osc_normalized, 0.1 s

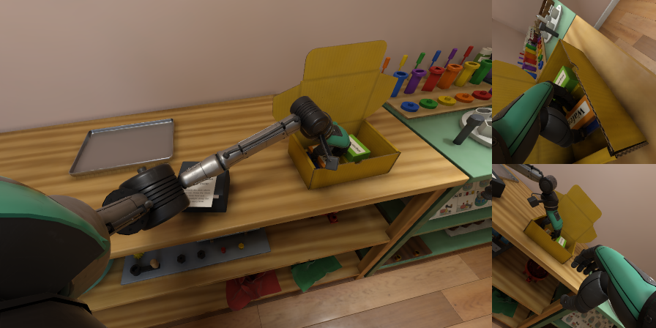R 452 -226 1031, 31 18 -94, 67 66 34, 55, tips 15 12 124, 21 82 125, 4 82 126, -13 82 122, -27 85 109. L 616 65 896, 25 22 -94, -66 75 0, 41, tips 15 -17 125, 21 -74 126, 4 -73 125, -13 -68 122, -28 -69 109. Base. Head 27 41. Camera 112 38 1340, 61 34 -71, 45 -89 -4

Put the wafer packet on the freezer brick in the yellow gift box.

[0.000, 0.000, 0.000, 0.000, 0.000, 0.000, -0.14, 0.000, 0.000, 0.000, 0.000, 0.000, 0.000, 0.000, 0.000, 0.000, 0.000, 0.000, 0.000, 0.000, 0.000, 0.000, -0.001, 0.000, 0.092, 0.000, 0.000, 0.000, 0.08, 0.000, 0.011, 0.000, 0.000, 0.000, 0.000, 0.000, 0.000, 0.000, 0.000, 0.000, 0.000, 0.000, -0.008, 0.000, 0.000, 0.000, 0.000, 0.000, 0.000]
